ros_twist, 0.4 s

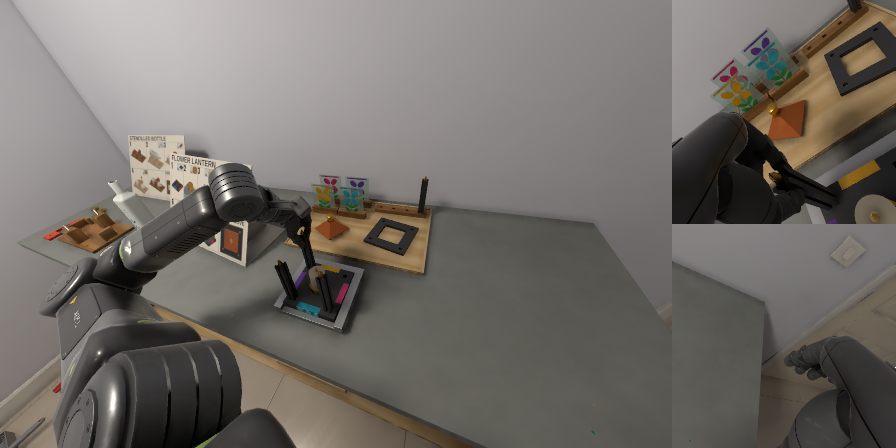R 417 -128 402, 0 0 -100, 100 0 0, 96, tips 15 -12 123, 21 106 124, 4 106 125, -13 107 122, -28 104 102. L 348 429 139, 2 1 -100, -93 -37 -2, 4, tips 17 -34 124, 17 -61 125, 6 -45 62, -10 -43 56, -22 -42 51. Base. Head 44 31. Camera 142 64 493, 52 59 -62, 69 -72 -12

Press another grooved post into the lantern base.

right_twist: {linear: {x: -0.003, y: -0.002, z: 0.001}, angular: {x: 0.00, y: 0.00, z: 0.00}}
right_gripper: {position: 0.096}
right_thumb: {thumb_x: 0.000, thumb_y: 0.000, thumb_z: 0.000}
right_index: {index_x: 0.000, index_y: 0.000, index_z: 0.000}
right_middle: {middle_x: 0.000, middle_y: 0.000, middle_z: 0.000}
right_ring: {ring_x: 0.000, ring_y: 0.000, ring_z: 0.000}
right_little: {little_x: 0.000, little_y: 0.000, little_z: 0.000}
left_twist: {linear: {x: -0.003, y: -0.001, z: -0.026}, angular: {x: 0.00, y: 0.00, z: -0.06}}
left_gripper: {position: 0.000}
left_thumb: {thumb_x: -0.003, thumb_y: 0.002, thumb_z: 0.002}
left_index: {index_x: 0.000, index_y: 0.000, index_z: 0.000}
left_middle: {middle_x: 0.000, middle_y: 0.000, middle_z: 0.000}
left_ring: {ring_x: 0.000, ring_y: 0.000, ring_z: 0.000}
left_little: {little_x: 0.000, little_y: 0.000, little_z: 0.000}
cmd_vel: {linear: {x: 0.000, y: 0.000}, angular: {z: 0.000}}
head: {pan: 0.00, tilt: 0.00}
